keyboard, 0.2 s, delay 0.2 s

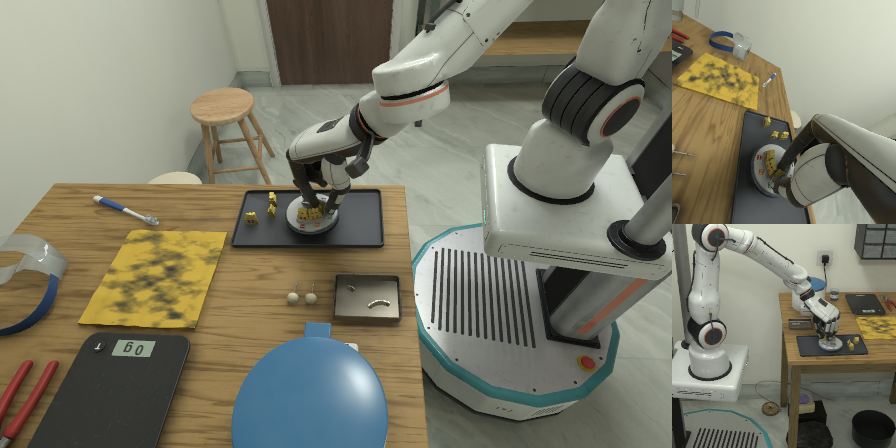R -51 477 468, -3 100 1, -86 -3 51, 0, tips 22 50 177, 23 81 178, 9 62 96, -14 59 86, -30 58 77. Base. Camera 528, -4 76 65, 100 5 0

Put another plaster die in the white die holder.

> f2 w1 x1
